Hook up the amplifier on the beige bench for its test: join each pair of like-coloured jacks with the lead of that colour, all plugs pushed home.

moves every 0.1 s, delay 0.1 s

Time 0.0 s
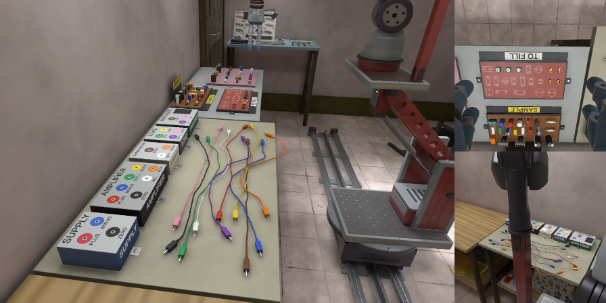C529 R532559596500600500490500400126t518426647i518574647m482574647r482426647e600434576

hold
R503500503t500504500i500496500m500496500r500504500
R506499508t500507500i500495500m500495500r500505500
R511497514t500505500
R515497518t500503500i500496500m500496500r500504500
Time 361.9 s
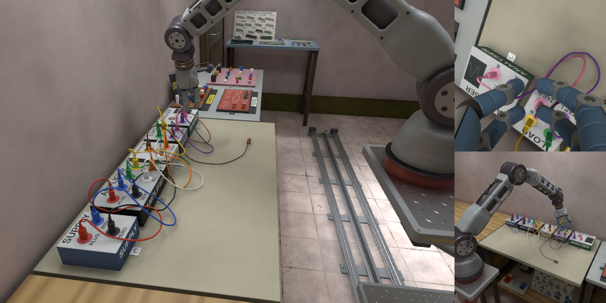C529 R472589492504592538540534415012t519486647i518514646m482514647r482486646e542480434

R523499499510489488500
R524500498511489488500
R525501499511489488500
R525502499510489488500
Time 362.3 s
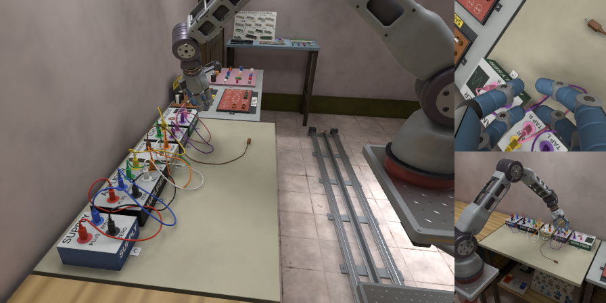C529 R482588492512584553559537428012t519486647i518514646m482514647r482486646e543477430

R525504499510489487500
R526504498511488487500
R526505498511488488500
R527506498510489488500
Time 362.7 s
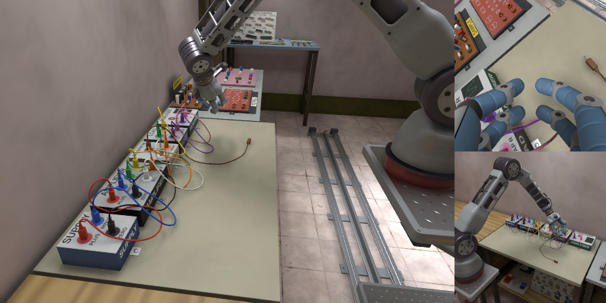C529 R492590492516573567576534445012t519486647i518514646m482514647r482486646e544475427

R527508498510489488500
R528509498510489488500
R527511498510489488500
R527513498510489488500
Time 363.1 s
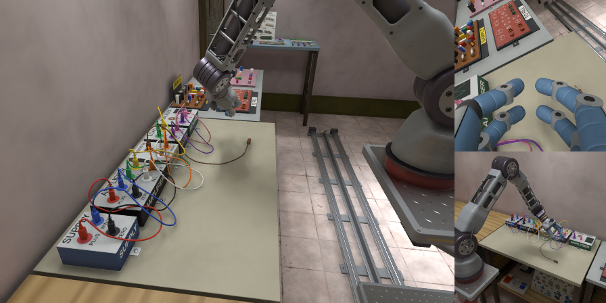C529 R503592491515560578589527462012t519486647i518514646m482514647r482486646e543476425

R526515498511488488500
R526516498511488488500
R524520498510489488500
R523522498509489489500
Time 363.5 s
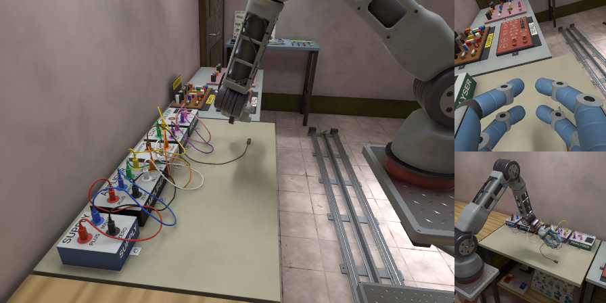C529 R514598491510545589597516481012t519486647i518514646m482514647r482486646e538482425

R518524498509490490500
R514522498508492491500
R508521499506494493500
R504518500504495495500
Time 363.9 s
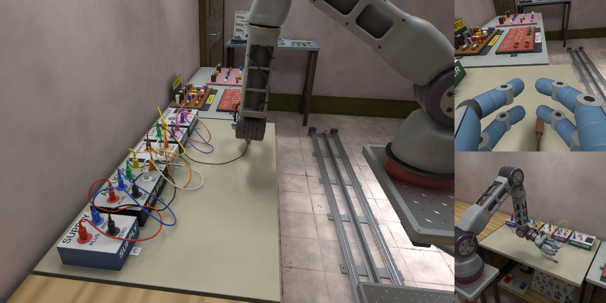C529 R521607490503534594600503495012t519486647i518514646m482514647r482486646e530494427

R502511500
R501504500501499499500
hold
hold
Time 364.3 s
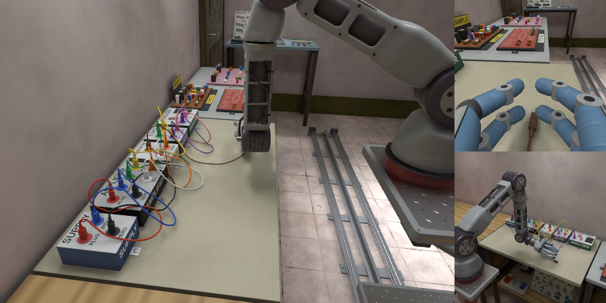C529 R521611490501531595600500499012t519486647i518514646m482514647r482486646e528497428

R499502499500502500500
R499505498500505500500
R499507497500507500500
R499506498500507500500
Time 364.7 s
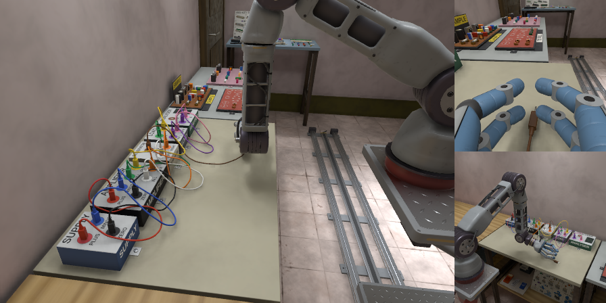C529 R521612490505531595600500494012t519486647i518514646m482514647r482486646e527499427

R499507498500508500500
R499507498500509500500
R499508499500508500500
R499509499500507500500
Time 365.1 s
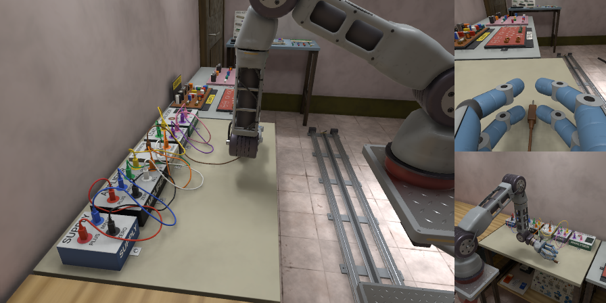C529 R521615489516531594599500483012t519486647i518514646m482514647r482486646e525503425

R500511500
R500512499500502500500
R500511500
R500509500
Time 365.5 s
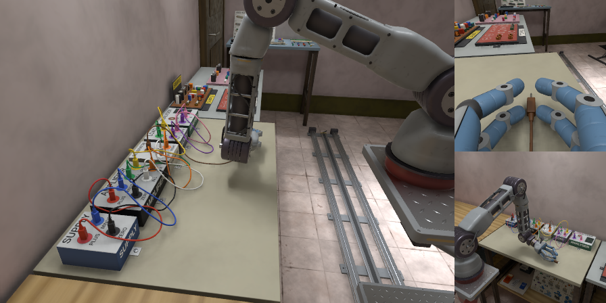C529 R521620488521531593597500478012t519486647i518514646m482514647r482486646e523508426

R500505500
hold
hold
R500501500t500504500i500497500m500496500r500503500
Rt500505500i500495500m500495500r500505500
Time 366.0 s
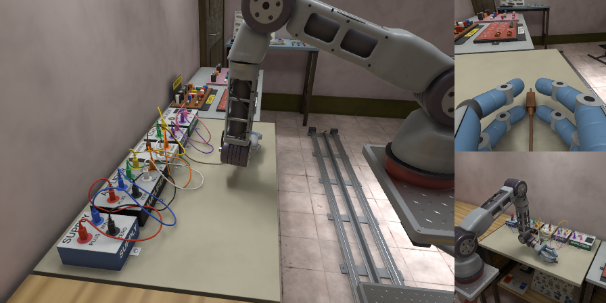C529 R521621489521531593597500478011t519486647i518514646m482514647r482486646e523509426

Rt500505500
Rt500505500i500495500m500493499r500506500
Rt500505500i500495500m500493499r500506499
Rt500504500i500495500m500493499r500507499
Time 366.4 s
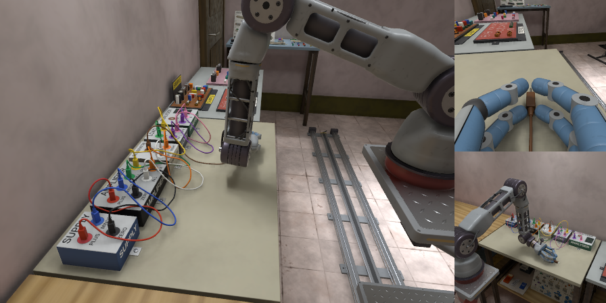C529 R521621488521531593597500478000t519493647i518508647m482512648r482489647e523509426

Rt500501500i500498500m500495499r500505499
Rt500504498i500495497m500492497r500507497
Ri500495497
Rt500505498i500494498m500491497r500508497
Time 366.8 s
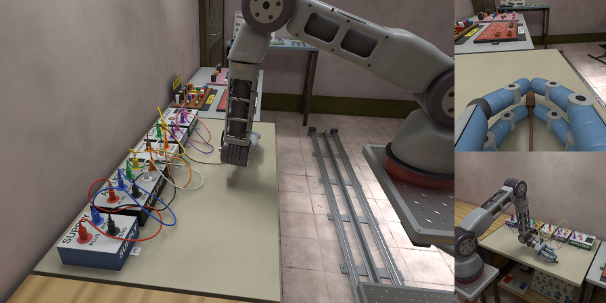C529 R521621488521531593597500478000t519494647i518507647m482511648r482490647e523509426

R500500501498500500500i500494498m500491497r500508497
R500498502494500501500
R500497502491500502500
R500497502491500503500
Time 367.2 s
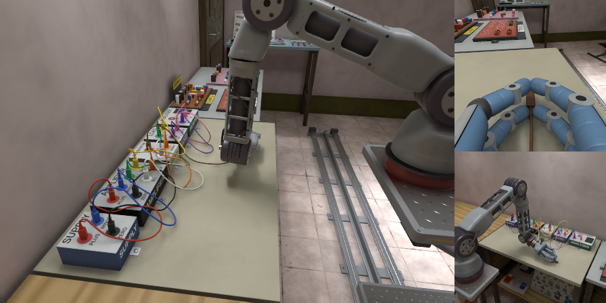C529 R521621489521536591597500478000t519495647i518507647m482510648r482491647e525504427

R500499501493500502500t500508497i500488495m500487494r500513495
R500500501496500501500t500509496i500487494m500485493r500514494
R501499500497500500500t500510495i500486493m500484492r500515493
R501496501497500501500t500510495i500485493m500483492r500516492
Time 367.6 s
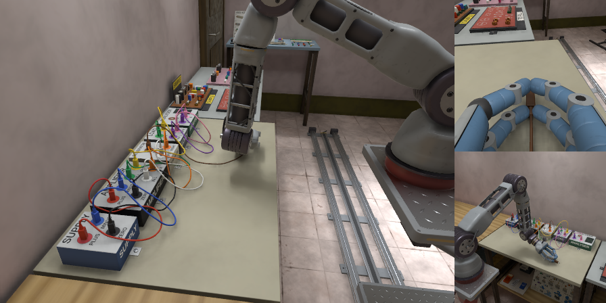C529 R521621489520544588598500478000t519495647i518507647m482509647r482491647e527500428

R500491500497500501500t500511495i500483492m500482492r500518492
R500487499t500512494i500482491m500481491r500519491
R498480499498501501500t500513493i500481490m500481490r500519490
R496472500497502503500i500480489m500479489r500520489
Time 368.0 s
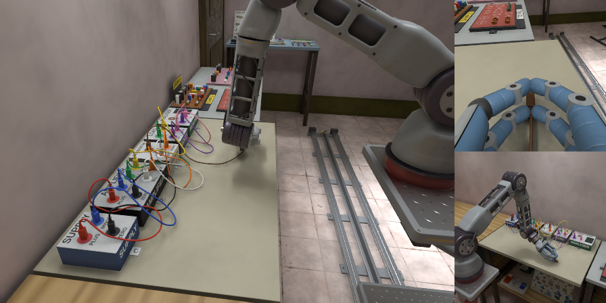C529 R521617489520547586598500478000t519496647i518506647m482508647r482492647e530494428

R492464503494504506500t500514493i500479489m500478489r500522489
R487460507490506508500t500515492i500478488m500477488r500523488
R481461510488508510500t500516492i500476487m500476487r500524487
R477465512487509511500t500517491i500475486m500474486r500525486
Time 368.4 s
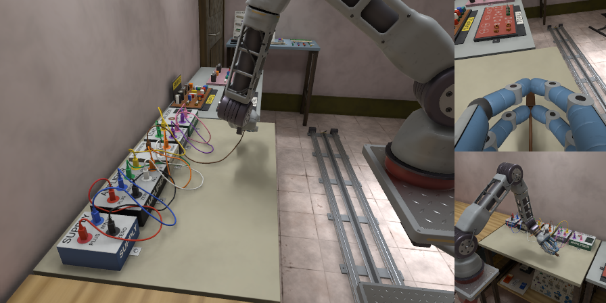C529 R517602491520557580596506471000t519496646i518506646m482508647r482492647e542478428

R474470513486509511500t500517490i500474485m500473485r500526485
R473474515486509511500t500518490i500473484m500472484r500527484
R472478515486509512500t500519489i500472483m500471483r500529483
R471481515486509512500i500471482m500470482r500530482
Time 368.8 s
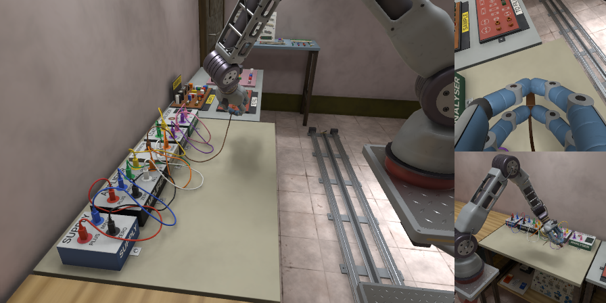C529 R507591496519574564589514457000t519496646i518506646m482508647r482492647e550471431

R471483514487509512500t500520488i500470481m500469481r500531481
R471486514487508511500t500521487i500469480m500468480r500532480
R472489514486509511500t500522487i500468479m500467479r500533479
R471491514486509512500t500522486i500467478m500466478r500534478
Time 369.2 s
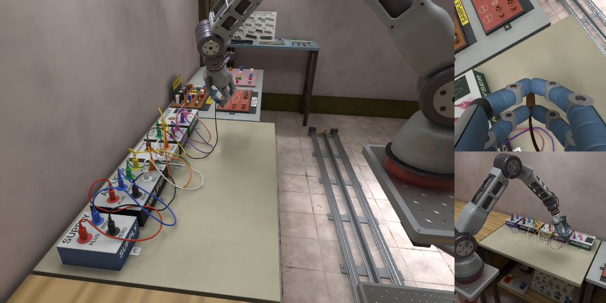C529 R495584501513587547581518444000t519497646i518506646m482508647r482492647e552472437

R471494514486509512500t500523486i500466477m500465477r500535477
R471495514487509512500t500524485i500465476m500464476r500536476
R471497513486509512500t500524484i500464475m500463475r500537475
R471498513486508512500t500525484i500463474m500462474r500538474
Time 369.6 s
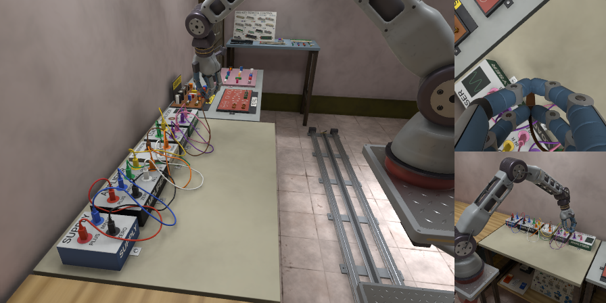C529 R483582506503596528569518430000t519497646i518506646m482508647r482492647e550478444

R472501513486508512500t500526483i500462473m500461473r500538473
R471503512487509512500t500526482i500461471m500460471r500539471
R471504512487509512500t500527481m500459470r500540470
R472506511486509512500t500528481i500460469m500459469r500541469
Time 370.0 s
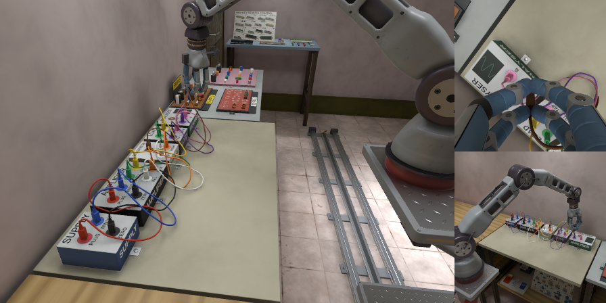C529 R470583511489599510557514419000t519497646i518506646m482508647r482492647e547488453

R473508511486509512500t500528480i500459468m500458468r500542468
R473511511487509511500t500529480i500458467m500457467r500543467
R475512510488508511500t500529479i500457466m500456465r500543465
R478513509489507510500t500530478i500457465m500455464r500544464
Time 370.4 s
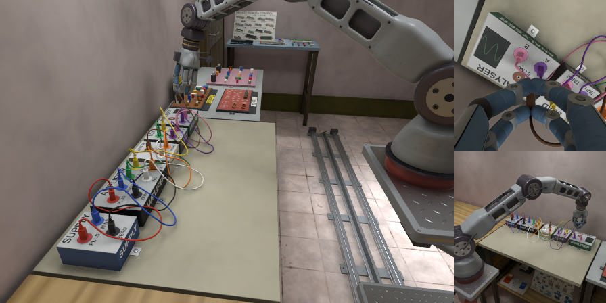C529 R459586514474596493545506411000t519497646i518506646m482508647r482493647e544501461

R482513508492505508500t500531477i500456463m500455463r500545463
R486514507495503505500i500455462m500454462r500546462
R491510506t500532476m500454461r500546461
R495506503499501501500
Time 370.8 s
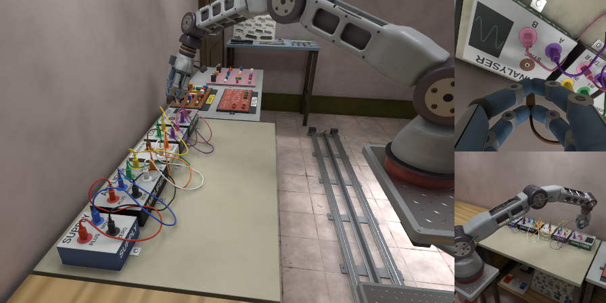C529 R452591517465592485539500408000t519497646i518506646m482508647r482493647e543512466

hold
hold
hold
R504504501
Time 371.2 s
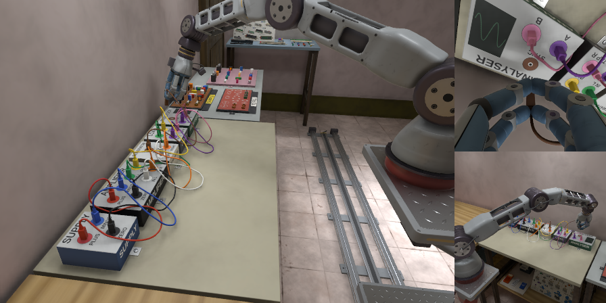C529 R451592518464592485538500408000t519497646i518506646m482508647r482493647e542513466

R507508503
R509512504
R507515503
R505515502
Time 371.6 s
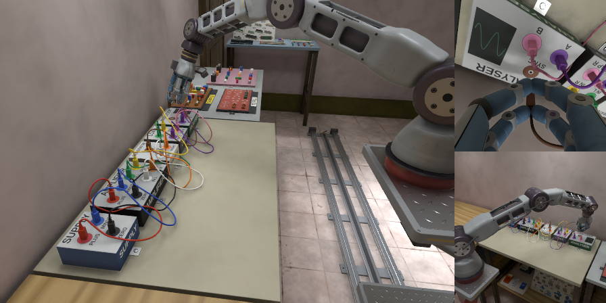C529 R454596519464592485538500408000t519497646i518506646m482508647r482493647e543512467

R503514501
R503511501
R502509501
R500507501
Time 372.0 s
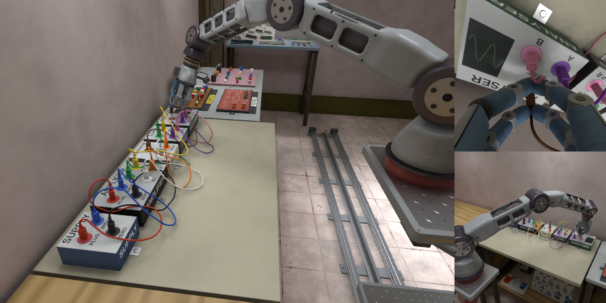C529 R455601519464592485538500408000t519497645i518506646m482508647r482493647e543514468

R500507500
R500507500
R500507500
R500506500
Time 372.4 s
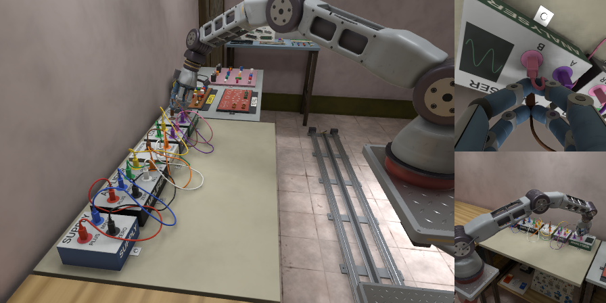C529 R455603519464592485538500408000t519497645i518506646m482508647r482493647e543515468

hold
hold
R499503500
hold
R499506500
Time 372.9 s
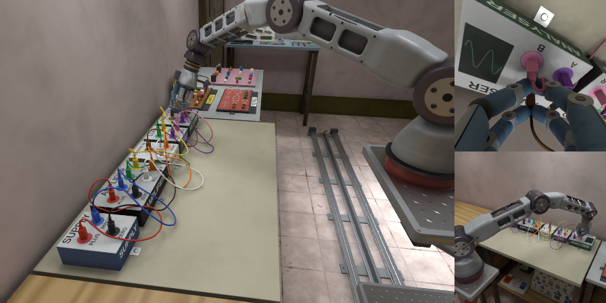C529 R455604519464592485538500408000t519497645i518506646m482508647r482493647e543515468

R498509499
R498512499
R497513499500500499500
R498513499
